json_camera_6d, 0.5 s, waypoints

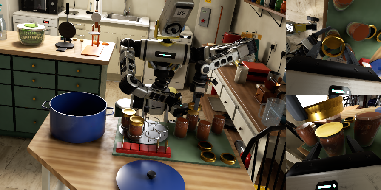R 264 139 1689, 54 57 -62, -81 14 -57, 82. L 277 52 1650, -12 91 39, -5 39 -92, 72. Base. Camera 817, 12 -91 -39
{"right": {"position": [0.264, 0.139, 1.689], "rotation": [0.238, -0.808, -0.540, -0.810, 0.142, -0.569], "gripper": 0.082}, "left": {"position": [0.277, 0.052, 1.650], "rotation": [0.992, 0.127, 0.001, -0.049, 0.388, -0.921], "gripper": 0.072}, "base": [0.000, 0.000, 0.000]}

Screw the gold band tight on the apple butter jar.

{"right": {"position": [0.264, 0.139, 1.689], "rotation": [0.231, -0.808, -0.542, -0.810, 0.149, -0.567], "gripper": 0.082}, "left": {"position": [0.274, 0.077, 1.661], "rotation": [0.991, 0.130, -0.010, -0.060, 0.389, -0.919], "gripper": 0.063}, "base": [0.000, 0.000, 0.000]}
